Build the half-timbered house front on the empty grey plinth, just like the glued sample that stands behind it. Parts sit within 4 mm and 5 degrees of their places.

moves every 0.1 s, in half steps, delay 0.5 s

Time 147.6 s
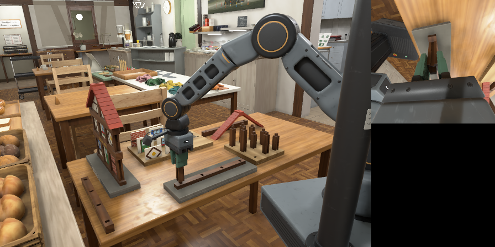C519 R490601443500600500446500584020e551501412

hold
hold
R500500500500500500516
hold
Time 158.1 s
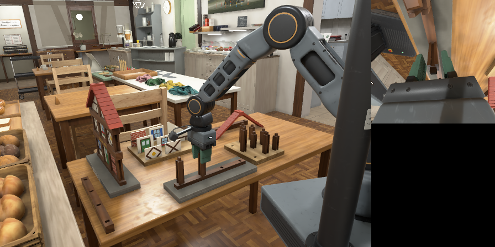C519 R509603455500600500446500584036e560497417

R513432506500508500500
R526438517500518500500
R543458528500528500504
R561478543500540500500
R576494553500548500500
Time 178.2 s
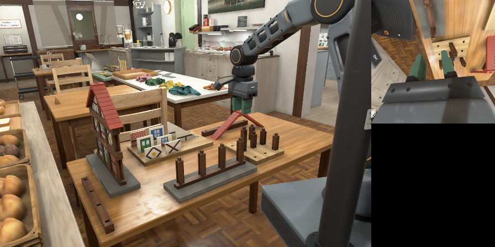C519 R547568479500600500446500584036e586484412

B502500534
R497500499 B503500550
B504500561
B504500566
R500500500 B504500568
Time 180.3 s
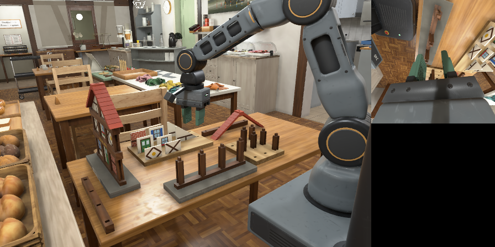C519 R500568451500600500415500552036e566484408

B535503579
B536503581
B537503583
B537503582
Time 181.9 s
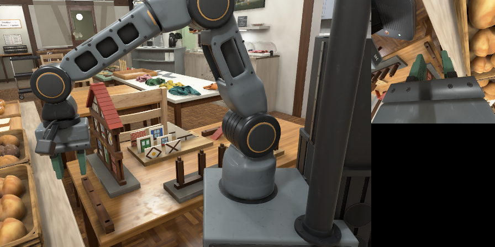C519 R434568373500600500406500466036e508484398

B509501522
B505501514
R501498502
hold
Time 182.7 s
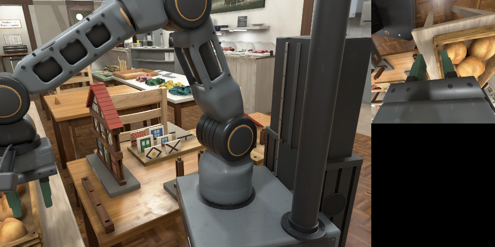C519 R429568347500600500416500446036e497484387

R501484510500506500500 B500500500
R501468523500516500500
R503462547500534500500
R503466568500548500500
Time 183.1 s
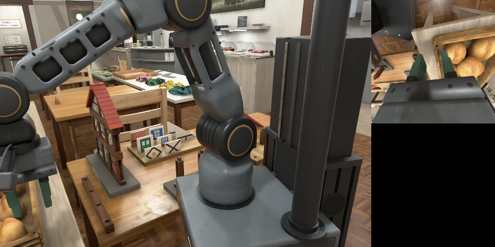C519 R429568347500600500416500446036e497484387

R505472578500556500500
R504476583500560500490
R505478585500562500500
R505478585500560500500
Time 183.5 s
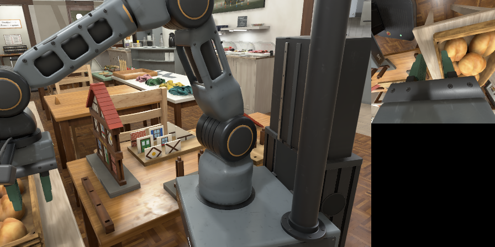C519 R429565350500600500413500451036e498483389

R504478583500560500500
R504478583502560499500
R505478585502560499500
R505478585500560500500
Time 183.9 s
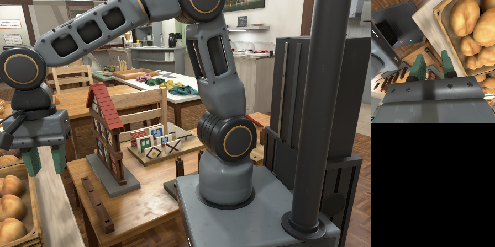C519 R430558366500600499401500489036e505480396

R505478585500562500500
R504478583501560497500
R504478583502560499500
R504478583500560500500
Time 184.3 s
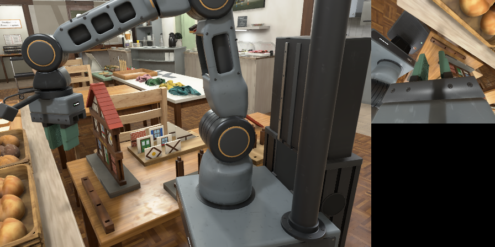C519 R431554384500600499406500533026e512479400

R504478583500560500500
R502480583502560499500
R502480583502560499500
R505478585500560500500
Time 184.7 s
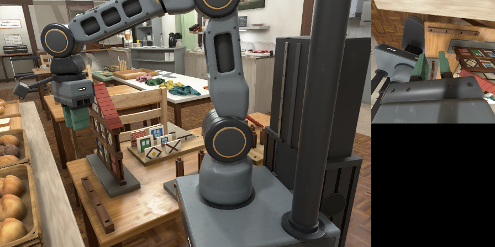C519 R432549402500600499430500571026e515479402

R505476585500560500500
R505478585502560499500
R502480583502560499500
R502478583500560500500
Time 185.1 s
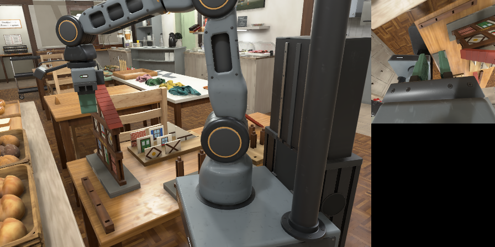C519 R433544419499600499468501595026e515479403

R503478581500558500500
R504478583502560499500
R504478583502560499500
R504480583500560500500
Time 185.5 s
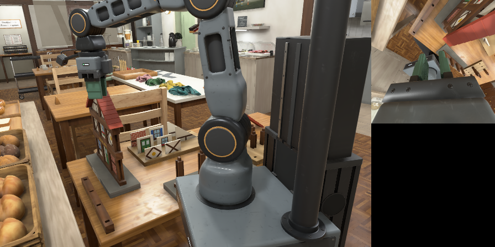C519 R434539438499600499512501599026e513479406

R504480583500560500500
R504478583500560500500
R504478583502558499500
R504478583502560499500
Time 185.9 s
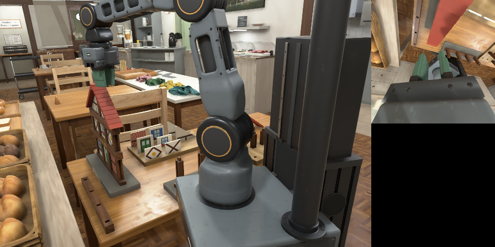C519 R434534456499600500554500584026e507480411

R504478583500560500500
R504478583500560500500
R504478583500560500500
R503480581500558500500
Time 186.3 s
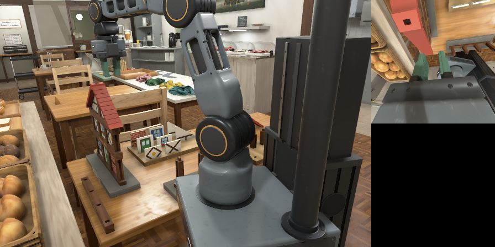C519 R435530474500600500586501552026e501483419

R503482573500552500500
R502484563502544499500
R513484546502544499500
R531484530500550500500
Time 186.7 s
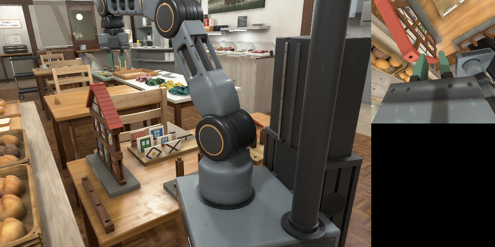C519 R436525492500600500600500509026e494489431

R542480520500556500500
R545478517500558500500
R538492519500554500500
R528512527500550500500
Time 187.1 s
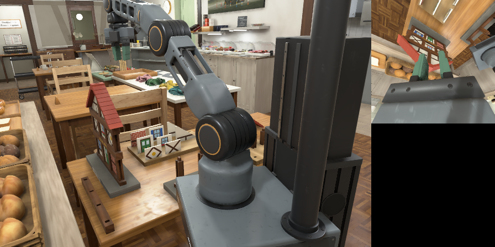C519 R437521508500600500595500470026e486503446

R507542535500538500500
R488574548500522500500
R474598550500508500500
R470608550
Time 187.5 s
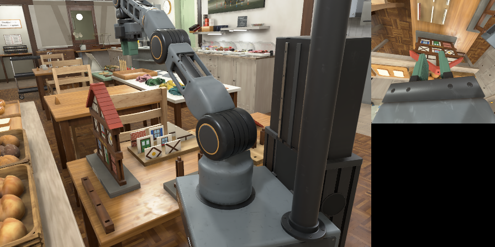C519 R445517513500600500576499435026e487507452

R469614548
R472616543
R475614538
R479610532
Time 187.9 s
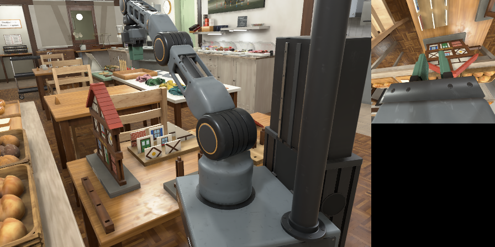C519 R448525521500600499554499416026e488510455

R484604522
R491600511
R497604503
R499616503
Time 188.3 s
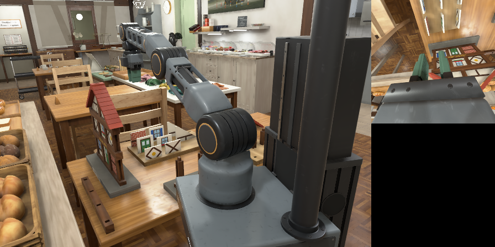C519 R441550531500600499554499416026e485521461

R498614501
R500598500
R500570500
R500540500
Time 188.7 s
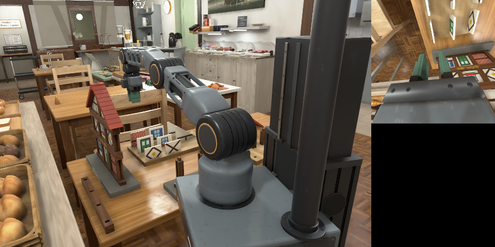C519 R438573535500600499554499416026e483527464

R500518500
hold
hold
R500500500
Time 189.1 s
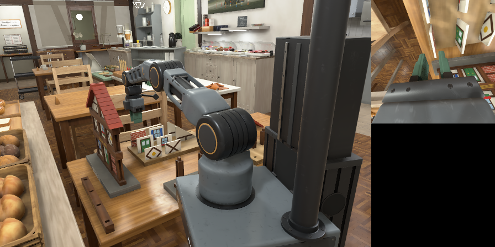C519 R438596535500600499554499416026e482531465

R500502500
R500504500
hold
hold
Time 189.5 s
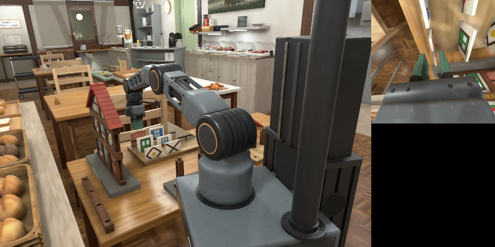C519 R438602535500600500554500416026e482532465

hold
R499520498
R499538498
R499544498499498498500
R500536500500498500474
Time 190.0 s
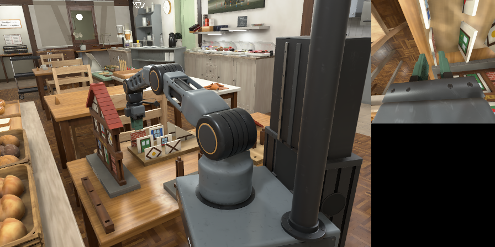C519 R438602535500600500554500416026e482533465

R500524500
R500514500
hold
hold
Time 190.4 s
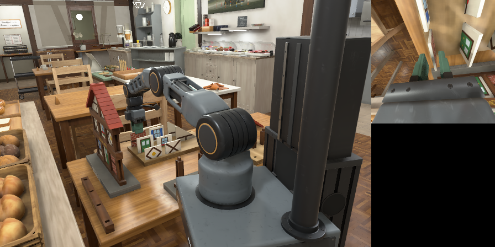C519 R438608535500600499554499416026e482534466

R500500500
hold
hold
hold
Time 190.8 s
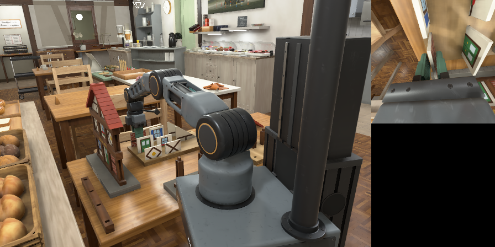C519 R438612535500600499554499416013e481537467

R500482500
R500460500
R500428500
R502412499
R507406496
R515414489
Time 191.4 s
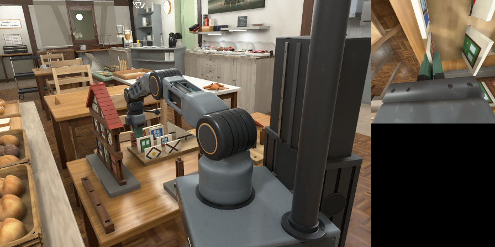C519 R438612535500600499554499416006e481537467

R531430479
R551450469
R574468455
R589480445
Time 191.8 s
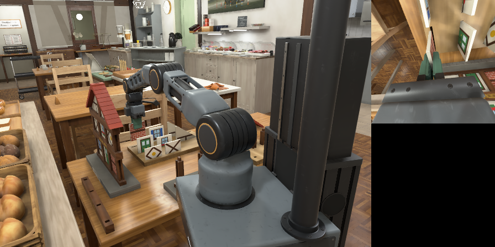C519 R438599535500600500555500416005e482531465

R600486438
R603488435499502498500
R605486434
R603486437
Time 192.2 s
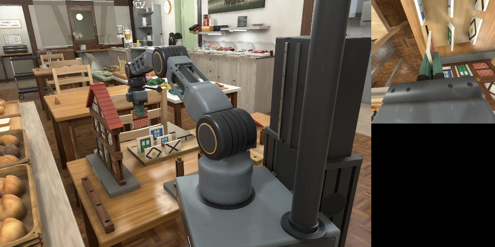C519 R445584531500600500555500416005e487516460

R605488436
R605488436
R605486436
R603486437
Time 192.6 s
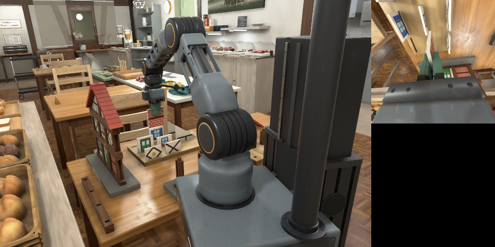C519 R465580518500600500554500416005e500497447

R603488437
R605488436
R603486437
R602486437
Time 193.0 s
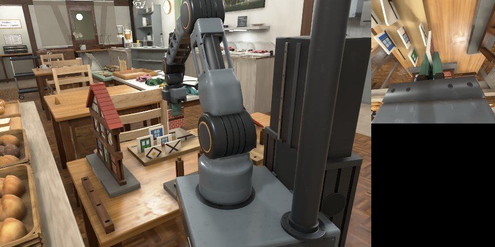C519 R488577505500600500554500416005e511486433

R598492440
R590498447
R569514460
R542528476
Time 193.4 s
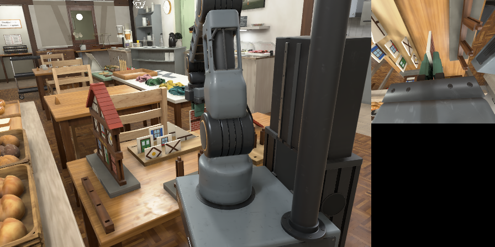C519 R510574491500600500554500416005e519480418

R523530488
R510522497
R503514501
R501506502
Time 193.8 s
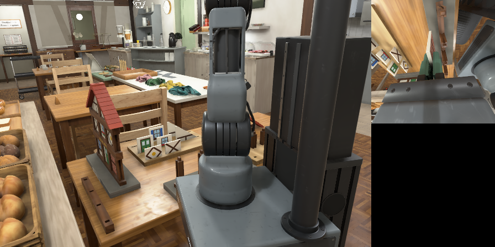C519 R531573478499600500554500416005e522478405

R500502500
hold
hold
hold
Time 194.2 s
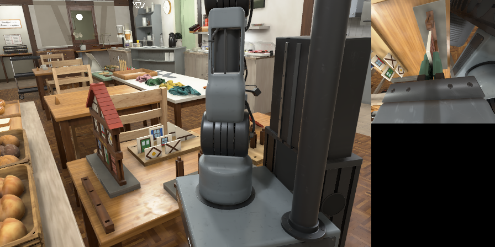C519 R537578474500600500554500416005e522479406

R500504500
R499508498
R499510498
R500510500
R500510500
R500510500
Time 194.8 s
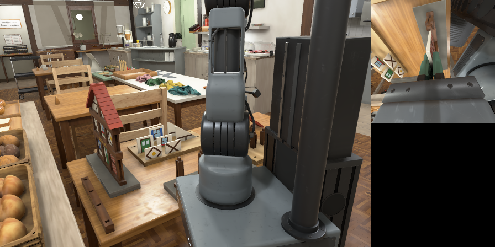C519 R537579474500600500554500416005e523479407

R500510500
R500510500
R500510500
R500508500
